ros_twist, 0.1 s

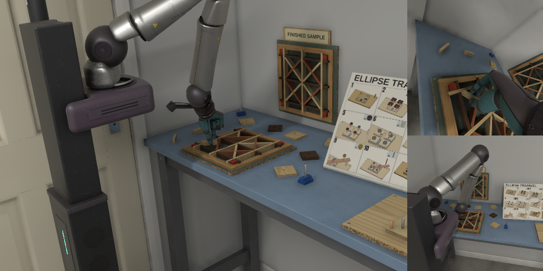R 399 23 923, 11 -1 -99, 70 71 7, 3, tips 14 37 124, 23 55 126, 6 55 125, -10 43 56, -22 41 51. Base. Camera -475 -1225 1508, 53 78 -35, 81 -58 -8

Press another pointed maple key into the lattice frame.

twist: {linear: {x: 0.002, y: 0.003, z: -0.003}, angular: {x: 0.03, y: 0.08, z: 0.01}}
gripper: {position: 0.000}
thumb: {thumb_x: 0.000, thumb_y: 0.000, thumb_z: 0.000}
index: {index_x: 0.000, index_y: 0.000, index_z: 0.000}
middle: {middle_x: 0.000, middle_y: 0.000, middle_z: 0.000}
ring: {ring_x: 0.000, ring_y: 0.000, ring_z: 0.000}
little: {little_x: 0.000, little_y: 0.000, little_z: 0.000}
cmd_vel: {linear: {x: 0.000, y: 0.000}, angular: {z: 0.00}}
